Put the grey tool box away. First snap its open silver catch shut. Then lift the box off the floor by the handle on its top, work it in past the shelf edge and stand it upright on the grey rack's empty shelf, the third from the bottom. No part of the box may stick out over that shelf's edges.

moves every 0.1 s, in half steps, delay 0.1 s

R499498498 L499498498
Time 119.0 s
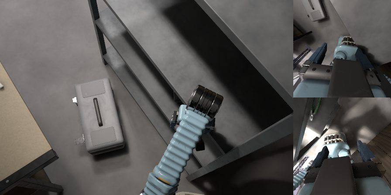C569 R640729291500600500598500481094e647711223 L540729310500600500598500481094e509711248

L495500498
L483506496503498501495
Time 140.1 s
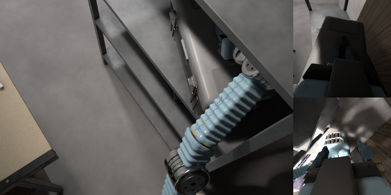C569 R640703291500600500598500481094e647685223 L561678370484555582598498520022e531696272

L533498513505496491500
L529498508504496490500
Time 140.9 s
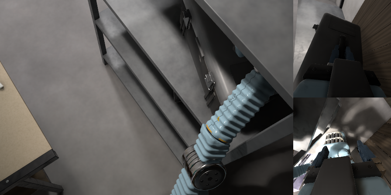C569 R640703291500600500598500481094e647685223 L572681375491553584595480523022e543702275

L509494496503500492500
L505496496
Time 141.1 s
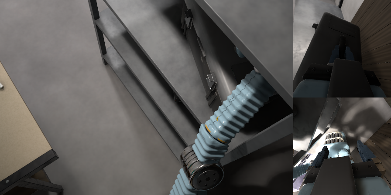C569 R640703291500600500598500481094e647685223 L573681375492552585595477523022e542701275

L503496497
hold
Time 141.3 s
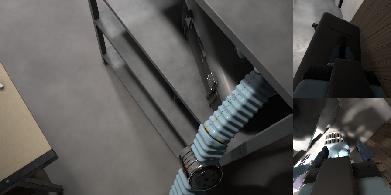C569 R640703291500600500598500481094e647685223 L573681375493552585594476523022e541701275

hold
L502502499499502498516
hold
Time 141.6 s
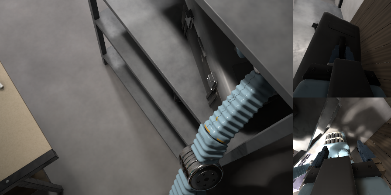C569 R640703291500600500598500481094e647685223 L573681375493552585594476523022e541701275

hold
hold
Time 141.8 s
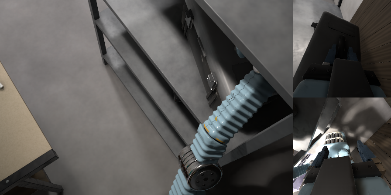C569 R640703291500600500598500481094e647685223 L573681375494552585594475522038e540701275

L499498496
L495490493
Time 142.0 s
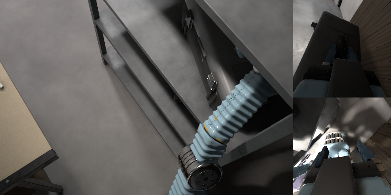C569 R640703291500600500598500481094e647685223 L574681375494553585594475522038e540701276

L490482487500500500506
L482476477
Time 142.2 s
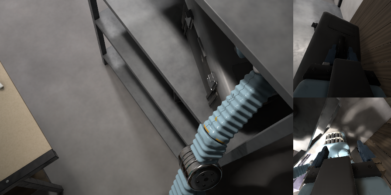C569 R640703291500600500598500481094e647685223 L573680374494553585594475522038e540701275

L468472468500498500508
L453472463
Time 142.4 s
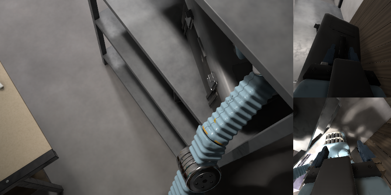C569 R640703291500600500598500481094e647685223 L571678372494553585594475523050e539700274

L440480462500500500505
L427490467e400476471
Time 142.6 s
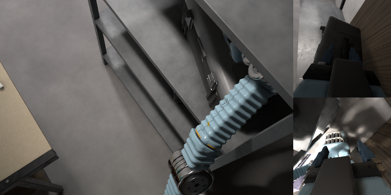C569 R640703291500600500598500481094e647685223 L565676367493552585594475523057e528695270

L417504470499500498504e398480465
L413516481e406484458
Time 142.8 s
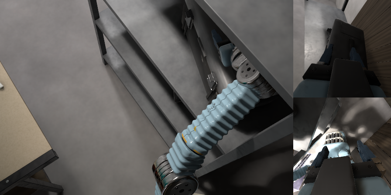C569 R640703291500600500598500481094e647685223 L558675365493552585594475523061e522693269

L411524488500500500503e416486451
L410530495
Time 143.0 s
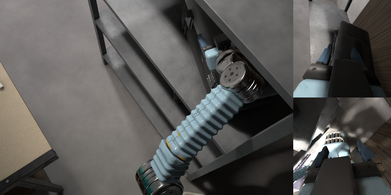C569 R640703291500600500598500481094e647685223 L549678364493552585594475523064e512692264

L411534499
L411536503
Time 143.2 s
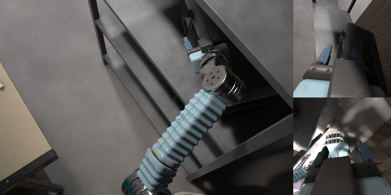C569 R640703291500600500598500481094e647686223 L540681363493552585594475523064e504690259

L413538504497500499504
L416538505
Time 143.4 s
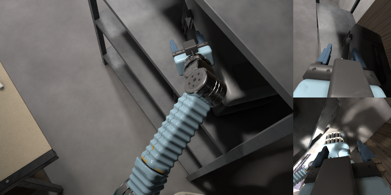C569 R640703291500600500598500481094e647686223 L531686364493552585594475523068e499689253

L423534507
L434528507
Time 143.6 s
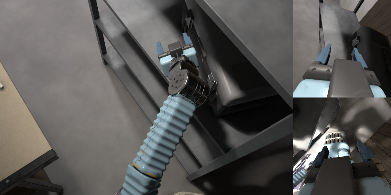C569 R640703291500600500598500481094e647686223 L523690365493553585594475523068e497688248

L448522505
L464516501
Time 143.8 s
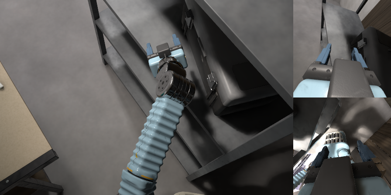C569 R640703291500600500598500481094e647686223 L516693366493553585594475523068e495687245

L478508500501500502503
L489502500
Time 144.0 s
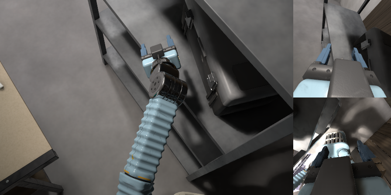C569 R640703291500600500598500481094e647686223 L513695366493553585594475523068e495687243

L496498500500500500500
hold
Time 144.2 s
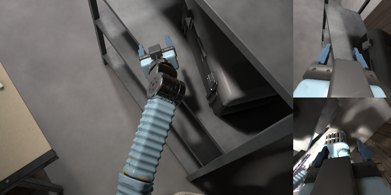C569 R640703291500600500598500481094e647686223 L512695366493552585594475523071e495687243

L501496497
hold
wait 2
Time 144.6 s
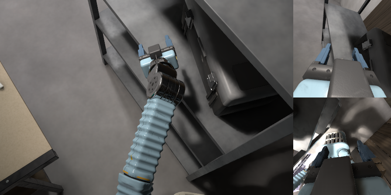C569 R640703291500600500598500481094e647686223 L512695366493553585594475523071e495687243

hold
hold
L500498496
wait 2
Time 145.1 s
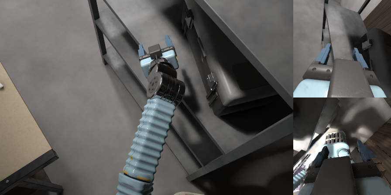C569 R640703291500600500598500481094e647686223 L512695366493553585594475523071e495687243

hold
hold
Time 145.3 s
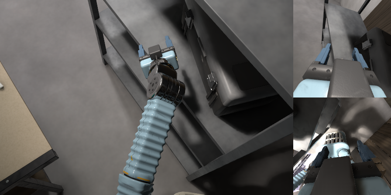C569 R640703291500600500598500481094e647686223 L512695366493553585594475523071e495687243

hold
hold
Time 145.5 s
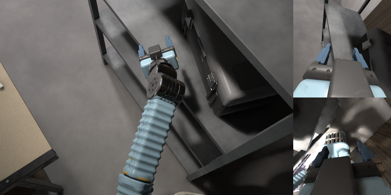C569 R640703291500600500598500481094e647686223 L512695366493553585594475523071e495687243

hold
hold
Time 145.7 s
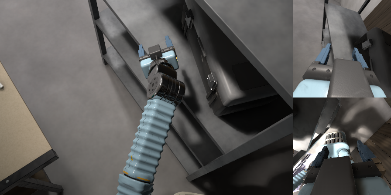C569 R640703291500600500598500481094e647686223 L512695366493553585594475523071e495687243

hold
hold
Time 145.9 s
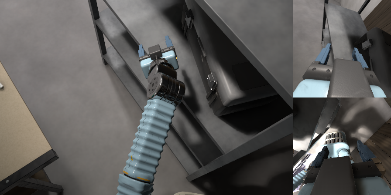C569 R640703291500600500598500481094e647686223 L512695366493553585594475523071e495687243

done
